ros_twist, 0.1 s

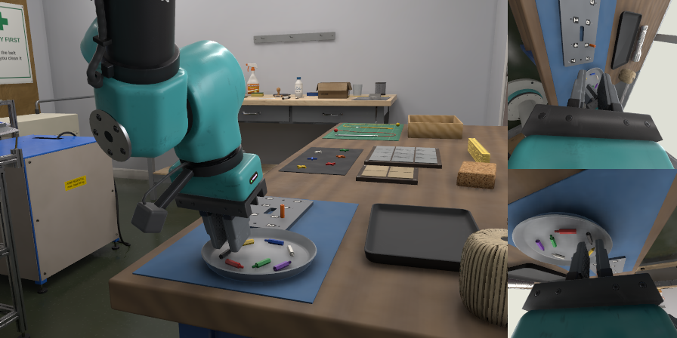R 631 -8 28, 32 7 -94, -18 98 1, 14. L 711 95 126, 36 -58 -73, 12 -75 65, 22. Camera 249 -349 224, 77 60 -22, 62 -79 -2

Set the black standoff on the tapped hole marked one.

right_twist: {linear: {x: 0.013, y: -0.006, z: -0.002}, angular: {x: 0.00, y: 0.00, z: 0.00}}
right_gripper: {position: 0.014}
left_twist: {linear: {x: 0.000, y: 0.000, z: 0.000}, angular: {x: 0.00, y: 0.00, z: 0.00}}
left_gripper: {position: 0.022}
